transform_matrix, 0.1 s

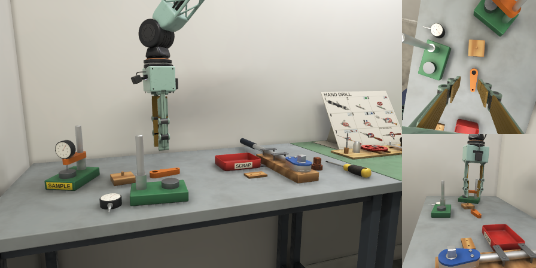R 697 -641 127, 0 1 -100, 9 -100 -1, 56. Camera 835 293 317, -28 -94 -18, -96 29 -1
matrix: 0.996 0.091 -0.002 0.697 0.091 -0.996 0.014 -0.641 -0.001 -0.014 -1.000 0.127; gripper: 0.056

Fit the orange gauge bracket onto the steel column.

matrix: 0.990 0.138 0.002 0.688 0.138 -0.990 0.000 -0.659 0.002 0.001 -1.000 0.087
